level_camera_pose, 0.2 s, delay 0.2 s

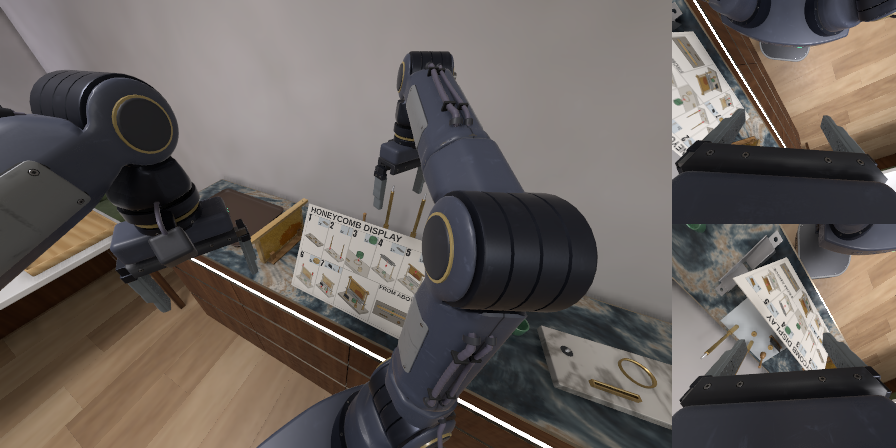R 143 277 428, 0 100 0, -85 0 -53, 110. L -184 279 196, 0 100 0, -85 0 -53, 110. Base. Camera 686, 0 65 76, 100 0 0
R536569357500600500415500447110 L454570299500600500415500447110 B500500500

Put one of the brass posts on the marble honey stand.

R536569356500600500415500447110 L455569298500600500415500447110 B522505512
